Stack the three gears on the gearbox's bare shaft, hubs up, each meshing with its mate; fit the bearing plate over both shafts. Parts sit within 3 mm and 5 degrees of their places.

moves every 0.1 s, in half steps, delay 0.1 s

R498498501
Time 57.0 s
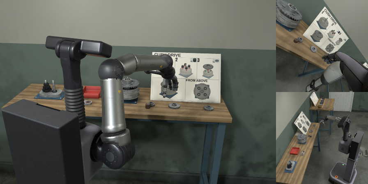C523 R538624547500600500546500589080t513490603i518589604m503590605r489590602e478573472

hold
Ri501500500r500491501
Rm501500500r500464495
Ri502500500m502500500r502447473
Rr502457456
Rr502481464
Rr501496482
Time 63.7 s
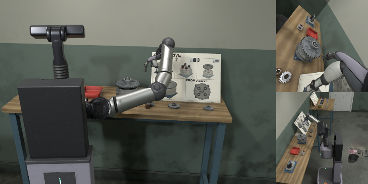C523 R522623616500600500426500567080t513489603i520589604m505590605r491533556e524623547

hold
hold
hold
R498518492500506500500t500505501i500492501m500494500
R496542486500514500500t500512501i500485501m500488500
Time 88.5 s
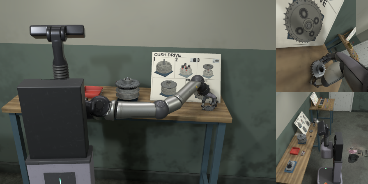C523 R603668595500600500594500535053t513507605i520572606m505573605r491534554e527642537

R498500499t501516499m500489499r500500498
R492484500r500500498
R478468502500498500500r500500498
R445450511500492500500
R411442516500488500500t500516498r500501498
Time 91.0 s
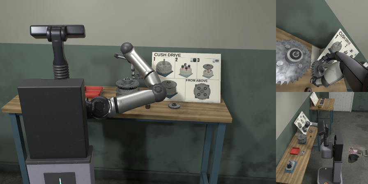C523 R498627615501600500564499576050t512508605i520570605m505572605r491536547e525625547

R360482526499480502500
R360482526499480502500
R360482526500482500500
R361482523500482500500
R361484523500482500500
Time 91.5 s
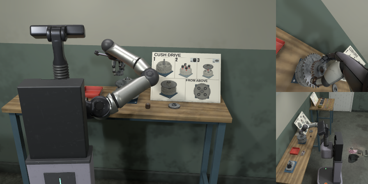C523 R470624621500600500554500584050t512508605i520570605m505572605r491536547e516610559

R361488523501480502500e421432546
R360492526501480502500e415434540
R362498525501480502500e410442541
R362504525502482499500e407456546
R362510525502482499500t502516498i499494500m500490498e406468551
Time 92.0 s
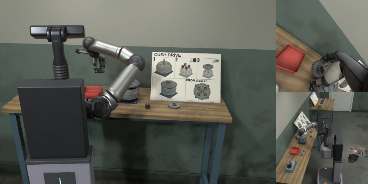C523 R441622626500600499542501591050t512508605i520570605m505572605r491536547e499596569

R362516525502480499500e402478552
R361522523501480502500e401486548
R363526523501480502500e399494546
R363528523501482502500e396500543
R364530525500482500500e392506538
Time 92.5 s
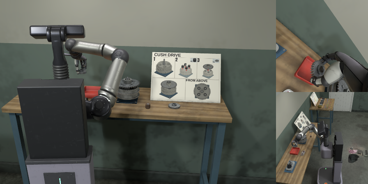C523 R416626631500600500530500595050t513508604i520570605m505572605r491536547e479591579

R364532525500482500500e389514534
R366530524502480501500e388520529
R366530524502480501500e387526525
R370528523502482501500e387532518
R379528521500482500500
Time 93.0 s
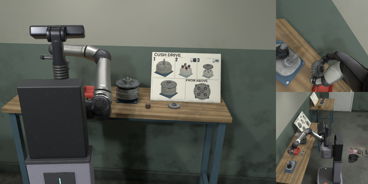C523 R386633637500600500516500599050t513508604i520570605m505572605r491536547e456593586

R409528515t499516499
R441528510502492501500
R472520505502496501500
R488510501
hold
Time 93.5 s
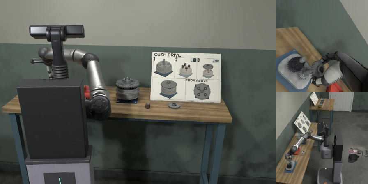C523 R370639639500600500509500600050t512508605i520570605m505572605r491536547e439599588

R499500498
hold
hold
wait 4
R501498498
Rt501516498
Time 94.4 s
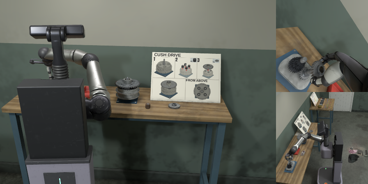C523 R370639639500600500509500600050t512508605i520570605m505572605r491536547e439599588

R501498498
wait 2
R497500497500496494500
R493504498499494490500
R489508497501492487500
R489510499501492489500
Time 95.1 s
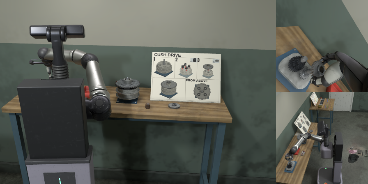C523 R370640639503600500507500600050t512508605i520570605m505572605r491536547e439599588

R493512498
R498514499501498496500
R499522498
R499532498
R501542498e506516513
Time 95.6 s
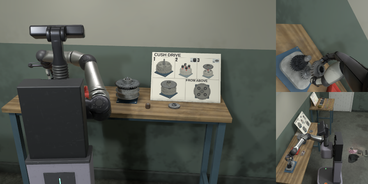C523 R369644639508600501504499600050t512508605i520570605m505572605r491536547e436600588

R501546498
R501542498
R499536498
R499528498
R499522498
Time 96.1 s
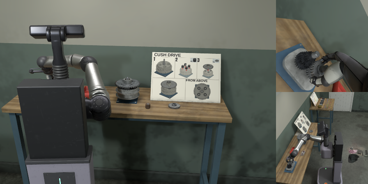C523 R369652639508600501504499600050t513508605i520570605m506572605r491536547e437603590

R499514498
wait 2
Rt500512499i499496500m500492498
R499498498t500504500i500498500m500497500
Rt500499500i500501500m500501500
R501492498
R501474498t500498500i500502500m500502500
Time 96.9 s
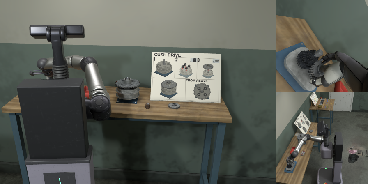C523 R369655639508600501504499600052t513507605i520571605m505573605r491536547e437604590

R503450497t500497500i500503500m500503500
R517424495500502500500t500492500i500508500m500508500r500499502e515474488
R539410491500504500500t500488500i500512500m500511500r500499504e536466486
R572416484501506502500t500491500m500508500r500498506e570458489
R602432478501508502500r500499505e598456488
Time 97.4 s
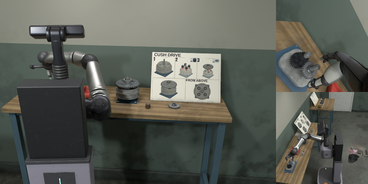C523 R373643638508600501505499600074t513496605i520583606m506583605r492535550e439600588

R622446475501510502500r500499504e616458485
R629452473498512501500e621466479
R631456472498512501500r500500502e619472474
R631456470498512501500e618480468
R631458472500512500500e617488464
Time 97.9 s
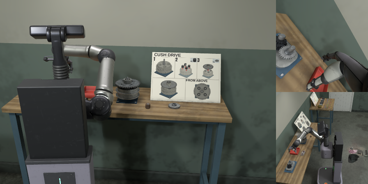C523 R397632634506600500512499599078t513494605i520585605m506585605r492533555e461592585

R631458472500512500500e613496459
R631462472500512500500e610504455
R633468470500512500500e609510450
R633474470498512501500e606520448
R635482471498512501500e603528445
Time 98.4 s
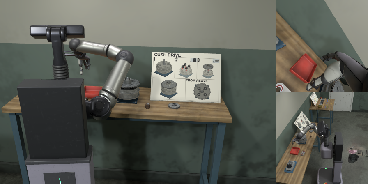C523 R422624629505600500520498598078t513494605i520585605m506585605r492534555e485591576

R635490471498512501500e601538443
R635496471500512500500e596546441
R635502471500512500500e591556440
R633504472500512500500e585564439
R633508472500512500500
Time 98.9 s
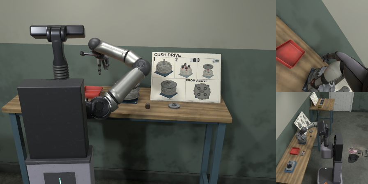C523 R453623622504600500529499596078t513494605i520585605m506585605r492534555e506599565

R633508472500512500500
R635510471500512500500
R635512471500512500500
R633516472501512502500
R633522472500512500500
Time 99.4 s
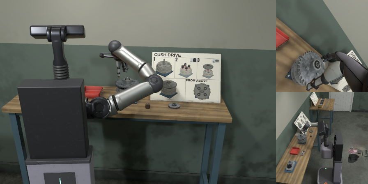C523 R481625617503600500537499593078t513494605i520585605m506585605r492534555e521615552

R631530472500512500500
R629536473500512500500
R628544473498512501500
R626548474498512501500
R624554475500512500500e503578451
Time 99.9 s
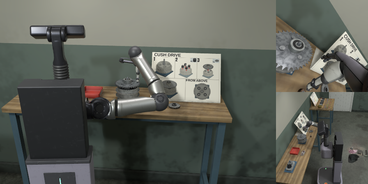C523 R509632611502600500544499590078t513494605i520585605m506585605r492534555e527634541

R622558475500512500500
R621562473500514500500
R621564473500512500500
R621564473500512500500
R620564476500512500500
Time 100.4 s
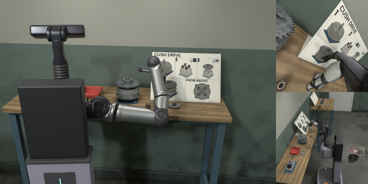C523 R534644606500600500552500586078t513494605i520585605m506585605r492534556e527649531

R610566476500512500500
R596570480500510500500
R567566486
R537556492
R514536496
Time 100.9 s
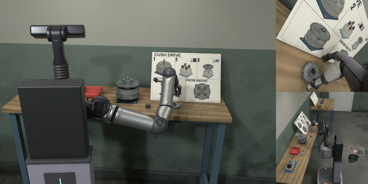C523 R554658602500600500557501582078t513494605i520585605m506585605r492534556e525657525

hold
hold
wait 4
R497498503
hold
hold
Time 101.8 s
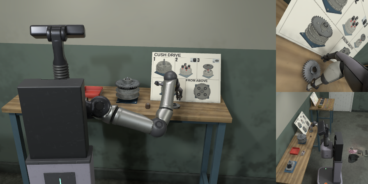C523 R555661602500600500557500582078t513494605i520585605m506585605r492534556e524659523

hold
hold
R494512502500502500500
R493524504
R492532502
R494530502
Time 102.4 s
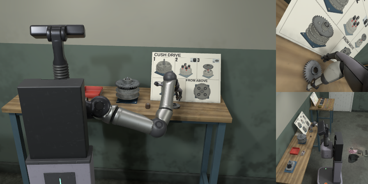C523 R555663602500600500558500581078t513494605i520585605m506585605r492534556e524659523

R496524501
R498518501
hold
hold
hold
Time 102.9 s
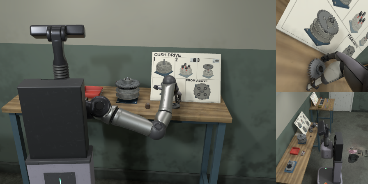C523 R554668602500600500558500581078t513494605i520585605m506585605r492534556e523661521

R498504501t500503500i500496500m500496500
Rt500511500i500488500m500488500
Rt500511500i500489500
Rt500502500i500501500m500497500
Rt500507501i499500500m500499500r500500498
Rt500513501i499496501m500496500
Rt501515501m500495501r500500497
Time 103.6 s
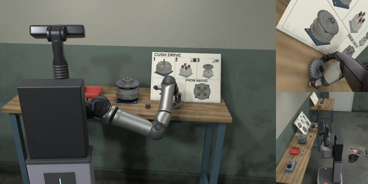C523 R554668602500600500558500581065t513501605i520578606m506579605r492534555e523661521

Rt501516500i500493500m500492500
Rr500500498
R498502501r500500498
R492486500500498500500r500500498
R479466498r500500498
R446446494500496500500
R412432491500492500500i499493501r500501498e505494511
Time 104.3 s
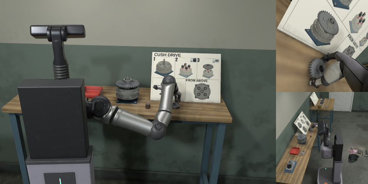C523 R553667602500600500558500582062t513503605i520577605m506578605r492534550e523661521

R389426487500490500500e506494513
R378426486500490500500
R374426485500490500500r500501499e511470511
R371428483500490500500
R371428483498488501500
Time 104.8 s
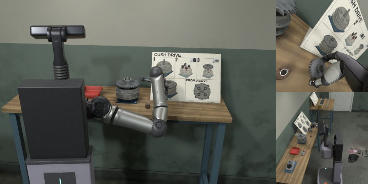C523 R533653600500600500553499585062t513503605i520578606m506578605r492535548e524658523

R372428485498488501500
R370430488500488500500
R368432488500490500500
R367438493500490500500
R365442498500490500500
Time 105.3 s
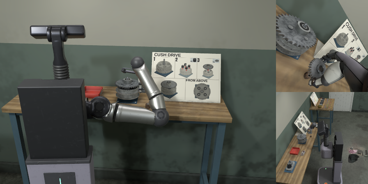C523 R507639597501600500546499589062t513503605i520578606m506578605r492535548e527647531

R362448504498488501500
R359454509499488502500
R359462516499488502500
R356468521501490502500
R357472524500490500500
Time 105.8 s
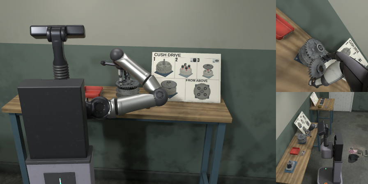C523 R479629598501600500539500592062t513503605i520578606m506578605r492535548e525626544

R356474527500490500500
R356476527501488502500
R356478527501488502500
R357480529501488502500
R356484533501490502500e396426566
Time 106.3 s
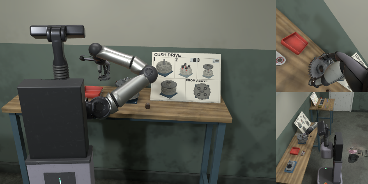C523 R451624603501600500532500595062t513503605i520578606m506578605r492535548e512603559

R357490539501490502500e392440567
R359496545501488502500e387452566
R360504551501488502500e386464560
R364514556501488502500e385476556
R367522561501490502500e384488554
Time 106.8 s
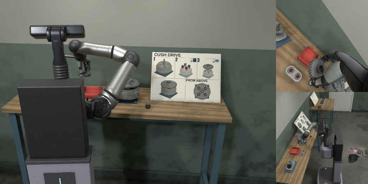C523 R423623611501600499524500597062t513503605i520578606m506578605r492535548e490591572

R372528564502490501500e386500552
R375532567502488501500e385508550
R376534569502488501500e384518544
R376534569502488501500t499514500r500501499e382526540
R378534569502490501500
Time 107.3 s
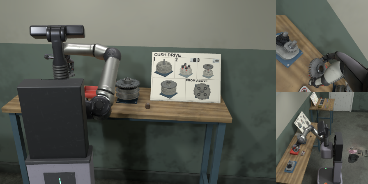C523 R397629624501600499517501599062t513503605i520578606m506578605r492535548e466590582

R382534568502490501500
R391532563502490501500
R416532548502492501500
R444530532
R472522518
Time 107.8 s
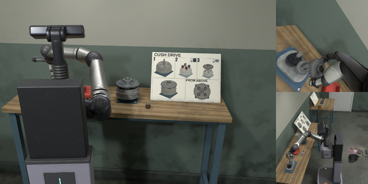C523 R374636637500600499510501599062t512503605i520578606m506578605r491536547e443597587

R488510508
Rt501514500
hold
hold
hold
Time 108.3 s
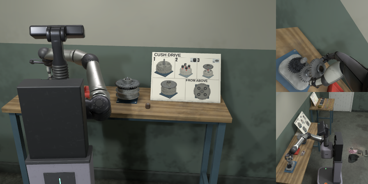C523 R370639640500600500509500600062t512503605i520578606m506578605r491536547e439600588

hold
R501496498
R503498497
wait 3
R499496498
hold
R499496498499498498500
R497502497499498496500
